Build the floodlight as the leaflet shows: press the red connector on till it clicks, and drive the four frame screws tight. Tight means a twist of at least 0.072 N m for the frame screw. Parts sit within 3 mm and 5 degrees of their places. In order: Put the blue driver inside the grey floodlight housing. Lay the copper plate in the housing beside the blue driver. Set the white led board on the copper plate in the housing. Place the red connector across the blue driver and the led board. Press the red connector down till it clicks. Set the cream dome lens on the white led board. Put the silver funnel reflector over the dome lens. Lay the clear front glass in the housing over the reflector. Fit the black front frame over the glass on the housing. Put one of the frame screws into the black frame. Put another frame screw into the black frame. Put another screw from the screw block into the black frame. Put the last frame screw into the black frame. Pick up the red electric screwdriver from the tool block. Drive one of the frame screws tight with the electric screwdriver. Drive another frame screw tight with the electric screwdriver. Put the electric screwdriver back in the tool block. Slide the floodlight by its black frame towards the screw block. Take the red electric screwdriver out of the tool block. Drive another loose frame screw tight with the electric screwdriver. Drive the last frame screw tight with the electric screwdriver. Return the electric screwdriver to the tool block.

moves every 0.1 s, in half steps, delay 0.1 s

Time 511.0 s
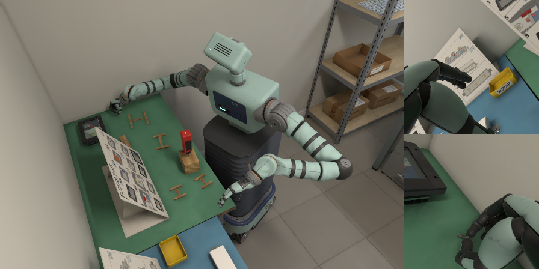C546 R361785576477596482416490553000t515529590i516546592m506537557e449761619 L515756409462589476574545550081t513510603i518411604m503411605e623737431

R477464492527474498500
R479466492527474498500
R479466492526474496500
R477470492526474496500
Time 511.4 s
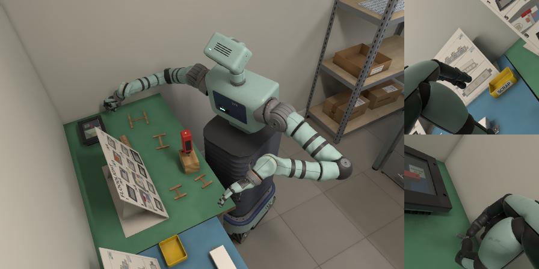C546 R356778575481598498407483532000t515529590i516546592m506537557e441753619 L515756409462589476574545550081t513510603i518411604m503411605e623738431

R477476492525474499500
R474486491525474499500
R472494490527474498500
R472498490527474498500
